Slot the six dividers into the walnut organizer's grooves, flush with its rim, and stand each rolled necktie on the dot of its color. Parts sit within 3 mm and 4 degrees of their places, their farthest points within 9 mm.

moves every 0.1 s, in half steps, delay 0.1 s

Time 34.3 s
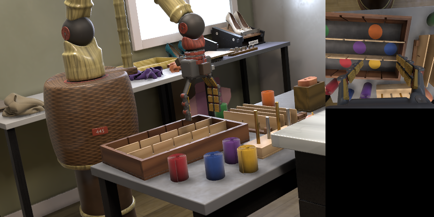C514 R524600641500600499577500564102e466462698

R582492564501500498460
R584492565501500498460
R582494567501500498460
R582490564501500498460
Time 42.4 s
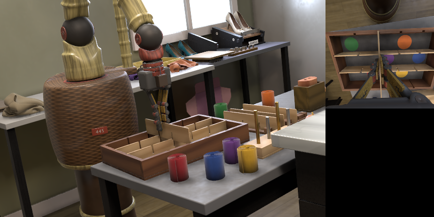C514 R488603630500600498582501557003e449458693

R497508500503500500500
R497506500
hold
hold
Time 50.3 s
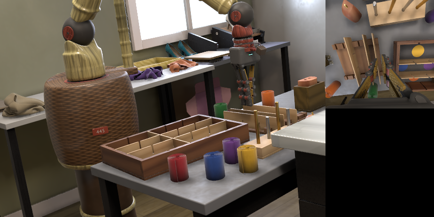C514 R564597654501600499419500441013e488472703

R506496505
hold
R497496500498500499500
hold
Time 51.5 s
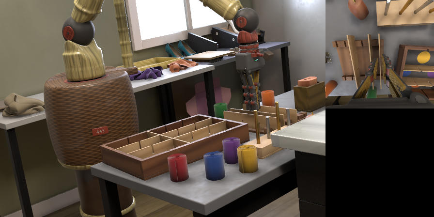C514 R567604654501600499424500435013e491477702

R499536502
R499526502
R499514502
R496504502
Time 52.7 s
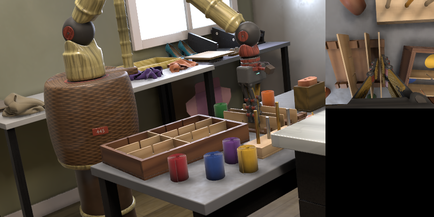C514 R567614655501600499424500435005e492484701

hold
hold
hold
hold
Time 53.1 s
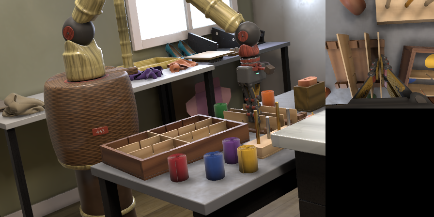C514 R567614655501600499424500435003e492484701

R496482502
R496464502
R496442499498504499500
R491432498500508500500
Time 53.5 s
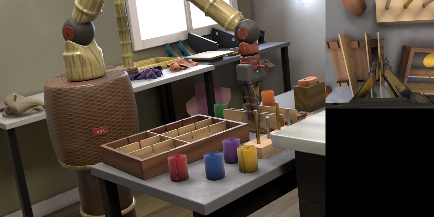C514 R567611655501600499424500435003e491482702

R481434495500516500500
R472450493502524501500
R466468489502532501500
R460480486500536500500
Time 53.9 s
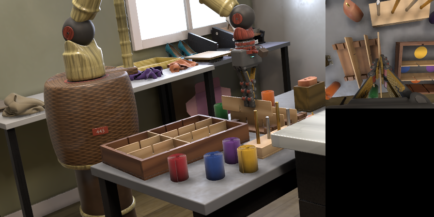C514 R564599654502600499417501444003e487474703

R457488487500538500500
R457486487500538500500
R459488488499540502500
R457492490500540503500
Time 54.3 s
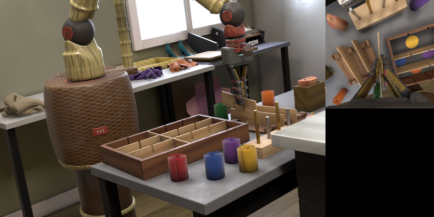C514 R556596650502600499405501469003e482469702

R457494487502538501500
R457494487500538500500
R457494487500538500500
R457494487499540502500
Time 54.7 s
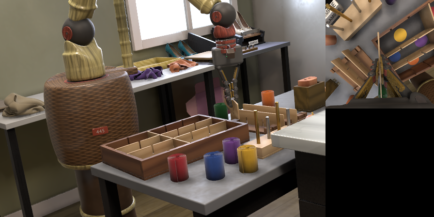C514 R547595647501600499400501497003e477466701

R457496487499540502500
R460494486500538500500
R459496488500538500500
R460494486500538500500
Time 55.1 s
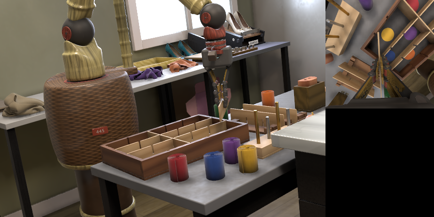C514 R539595644500600499404501526003e473464700

R457494487500540500500
R457494487500540500500
R459494488499538502500
R456496488500538503500
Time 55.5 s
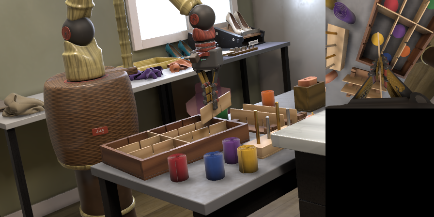C514 R530595641501600499415501553003e468461699

R457496487500538500500
R458496485500540500500
R457496487500540500500
R459494488500538500500
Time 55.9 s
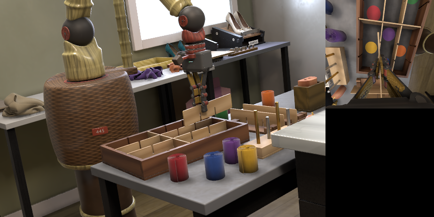C514 R522595638500600499434501575003e464460698

R459494488500538500500
R459494488500540500500
R457496487500540500500
R457496487500538500500
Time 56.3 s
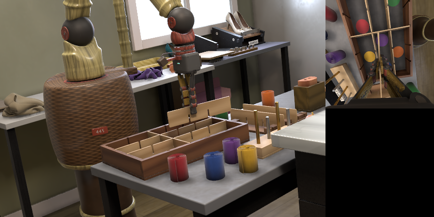C514 R513594635500600500458500591003e460458697

R457496487499538502500
R460494486499538502500
R460494486500540500500
R459496488500540500500
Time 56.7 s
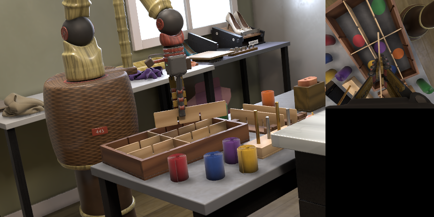C514 R505594631500600499485501599003e456457696

R457496487500538500500
R457494487500538500500
R459494488500538500500
R459496488499540502500
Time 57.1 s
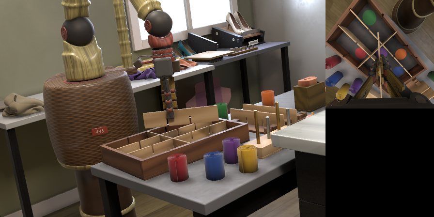C514 R496594628501600500514500599003e451455694

R459496488499540502500
R457496487500538500500
R458496485500538500500
R458494485500540500500
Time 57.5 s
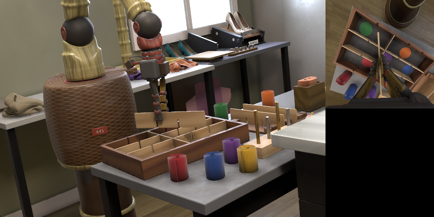C514 R488594625500600500542500591003e447454693

R460494486497540500500
R459494488497538500500
R459498488500536500500
R460502489500536500500
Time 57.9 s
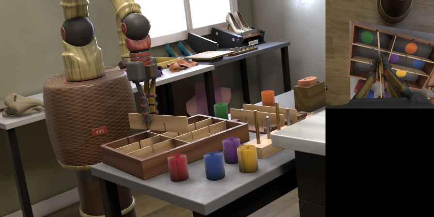C514 R479593622501600499566501575003e443454693

R467510490500530500500
R477516494500522500500
R486518499500512500500
R493514499
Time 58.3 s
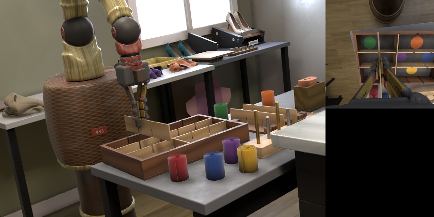C514 R473596619501600499581500559003e441455690

R496506502
hold
hold
hold
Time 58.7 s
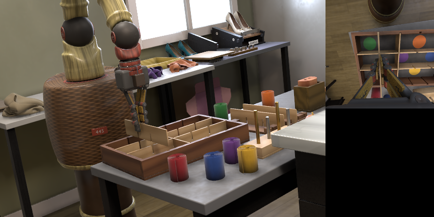C514 R472598619500600499582500557003e441456689

hold
R497496500500502500500
hold
hold
R499498502
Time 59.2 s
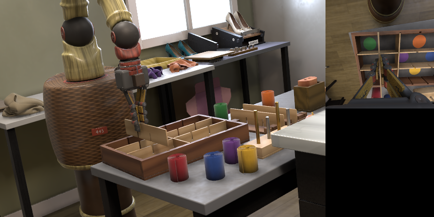C514 R472598619500600499583500556003e441456689

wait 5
R496500502
R496502502
R496504502500498500500
R496506502
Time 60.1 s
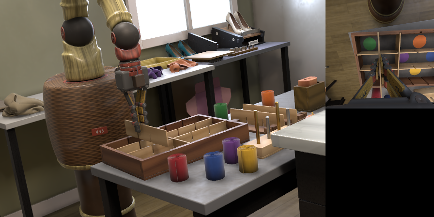C514 R472599619500600499583500556003e441456689

R496508502
R497510500498500499500
R499510502
R499512502
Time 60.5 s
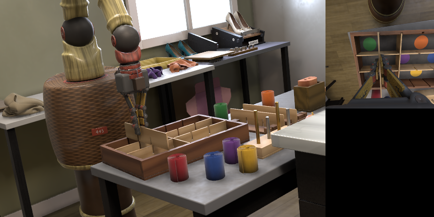C514 R472601619500600499582500557003e441457688

R499512502
R499512502
R499508502
R499504502
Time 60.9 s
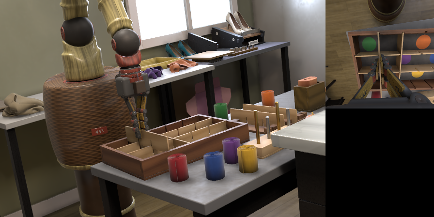C514 R472604619501600498582500557003e442459687

Re501522498
hold
hold
hold
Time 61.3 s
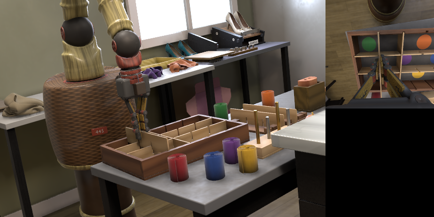C514 R472605619501600498582500557003e442460687

R498498503500500500540
R498496503500500500540
R498496503500500500540
R497494500501498498540
R497494500501494498540
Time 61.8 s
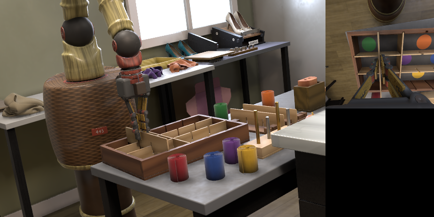C514 R472605619500600498582501557012e442460687

R498494499500490500540
R500492500500484500540
R501490498500476500540
R502488497500468500540
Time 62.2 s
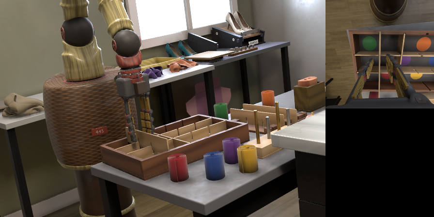C514 R472604619501600499578500563046e442460687

R502488497500464500540
R504488495500462500540
R504488495500462500540
R504488495500462500540
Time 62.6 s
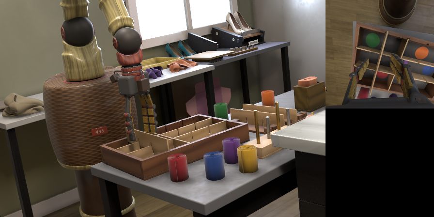C514 R473602618501600499560500580078e442459687

R502488497500462500540
R502488497500462500537
R502488497500462500500
R502488497500464500500
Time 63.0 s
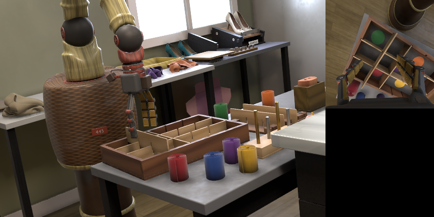C514 R474601617500600499535501594113e442459687

R502488497500464500500
R502488497500462500500
R502488497500462500500
R502492497500464500500
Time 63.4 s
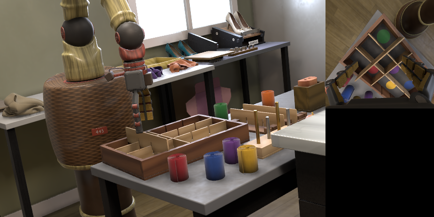C514 R475599616500600499507501600132e443458687

R502494497500464500500
R503498500500462500500
R504498498498462499500
R501502498498464499500
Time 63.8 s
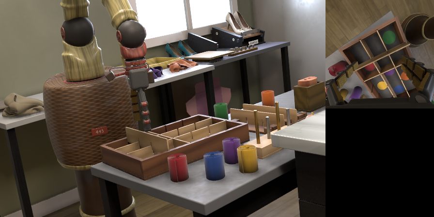C514 R476598615500600499480500598132e443458687

R501502498500466500500
R500506500500472500500
R501508498500478500500
R499514502500486500500
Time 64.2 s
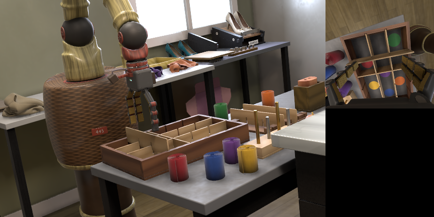C514 R477599614500600499456501590132e444459686

R497516500
R496520502
R497520500
R499520502
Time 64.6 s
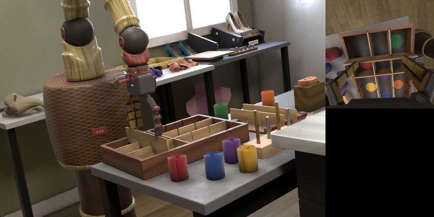C514 R477603614500600499450501587132e445462684

R498522503
R498522503
R497522500
R497522500
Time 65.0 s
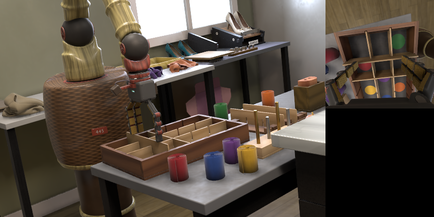C514 R477608614500600499450501587132e446464682

R497520500
R498520503
R498516503
R498514503
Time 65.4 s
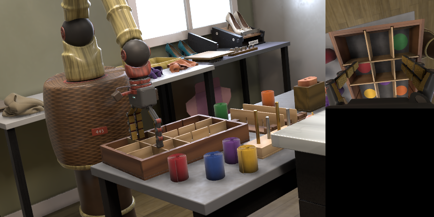C514 R477612614500600499450501587132e446467681

R498516503501500498500
R498518503
hold
Re499520502
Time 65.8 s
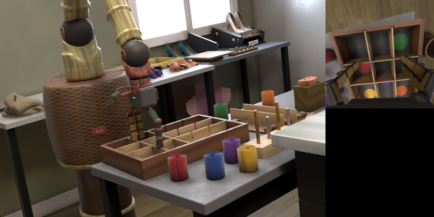C514 R477612614500600499450501587132e447468680

hold
hold
R498504503
R499488504
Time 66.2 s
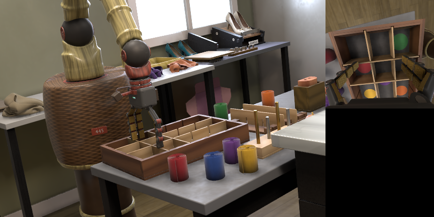C514 R477612614500600499450501587132e446468680

R504462508498496499500
R515436514498490499460
R534436524500482500460
R554456535500474500460
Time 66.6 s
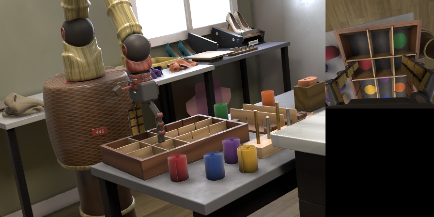C514 R479606615500600499448501585132e446463684

R572480538500468500500
R579490542501464498500
R582494544503460500460
R581492546501460498460
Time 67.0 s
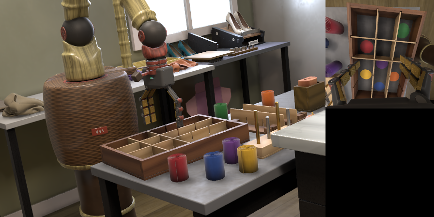C514 R494601623500600499430501571120e452461690

R581492546500462497460
R581494546500462497460
R583494547500462500460
R583494547500460500460
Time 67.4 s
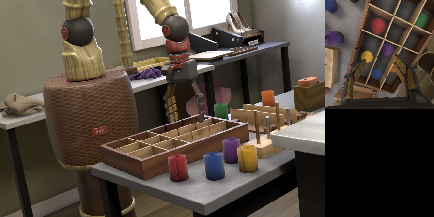C514 R512600632500600499412501548084e460461694

R582494544501460498460
R582494544501462498460
R581494546501462498460
R581492546500462497466
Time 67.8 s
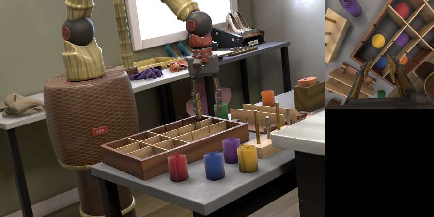C514 R530599642500600499402500521047e470464698

R582492544500460497500
R581492546501460498500
R581494546501462498500
R582494544501462498500
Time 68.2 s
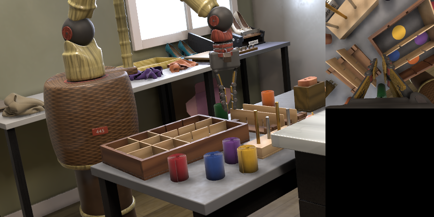C514 R548598651500600499400500492013e479467702

R584494545500460497500
R584492545500460497500
R581492546500462500500
R580492544501462498500
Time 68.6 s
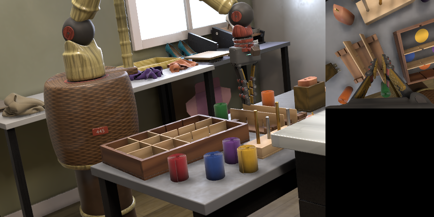C514 R566598661501600499407500464014e488472707

R575494543500464497500
R567494537500468497500
R549494528500476497500
R529494518501486498500
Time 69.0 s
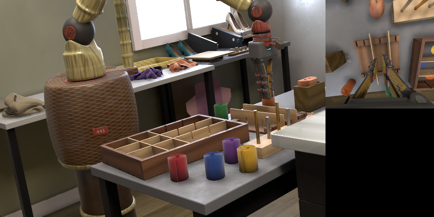C514 R583597669501600499419500441014e497479710

R511494509501494498500
hold
hold
hold
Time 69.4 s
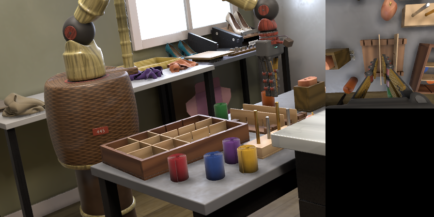C514 R587597672501600499424501435014e499481711

hold
R496502502
R496510502
R496522502
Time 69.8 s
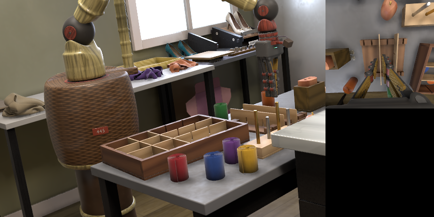C514 R587598672501600499424501435014e499481711

R499530502
R496538502
R496542502
R496542502
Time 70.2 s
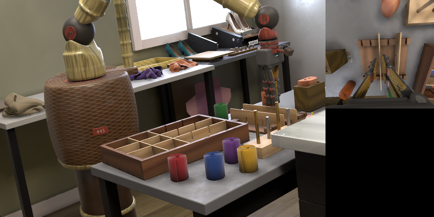C514 R587605672501600500424501436014e501485711

R499536502
R499524502
R496514502
R496504502
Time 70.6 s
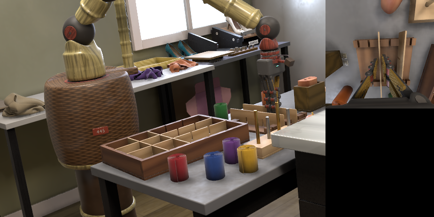C514 R587613672501600500424501436014e503490710

hold
Re506528499
R499494502500500500487
hold
